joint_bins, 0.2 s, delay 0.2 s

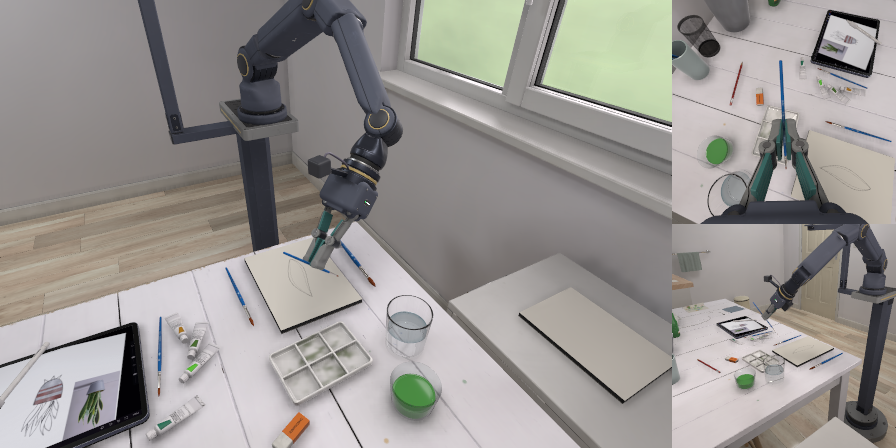R joints -13 56 -18 71 -37 47 -82, 701 -118 213, 24 -63 -73, -94 -35 0, 3. Camera 1123 -309 600, -72 38 -57, 46 89 1

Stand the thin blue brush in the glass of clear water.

115 132 120 131 112 112 135 0
